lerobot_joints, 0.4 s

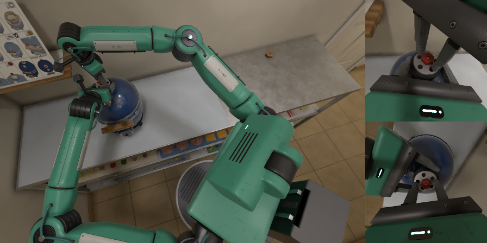R joints 116 9 -104 52 -64 98 140, 721 -61 352, 0 0 -100, 99 -14 0, 41. L joints 93 26 -80 91 -102 43 -163, 720 -58 319, 52 -69 -51, -80 -59 -1, 73. Torso joints 581. Base. Camera 173 135 940, 23 -34 -91, -84 -54 -1
{"right_j1.pos": 115.9, "right_j2.pos": 8.9, "right_j3.pos": -103.9, "right_j4.pos": 52.0, "right_j5.pos": -64.2, "right_j6.pos": 97.9, "right_j7.pos": 139.7, "right_grip.pos": 37, "left_j1.pos": 93.2, "left_j2.pos": 25.9, "left_j3.pos": -80.1, "left_j4.pos": 90.8, "left_j5.pos": -102.5, "left_j6.pos": 43.5, "left_j7.pos": -163.1, "left_grip.pos": 66, "t1.pos": 581.4, "forward.pos": 0.0, "left.pos": 0.0, "turn_left.pos": 0.0}

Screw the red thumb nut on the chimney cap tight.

{"right_j1.pos": 113.7, "right_j2.pos": 9.3, "right_j3.pos": -99.0, "right_j4.pos": 52.1, "right_j5.pos": -68.6, "right_j6.pos": 100.0, "right_j7.pos": 89.9, "right_grip.pos": 37, "left_j1.pos": 93.2, "left_j2.pos": 25.9, "left_j3.pos": -80.1, "left_j4.pos": 90.8, "left_j5.pos": -102.5, "left_j6.pos": 43.4, "left_j7.pos": -163.0, "left_grip.pos": 57, "t1.pos": 581.4, "forward.pos": 0.0, "left.pos": -0.1, "turn_left.pos": 0.0}
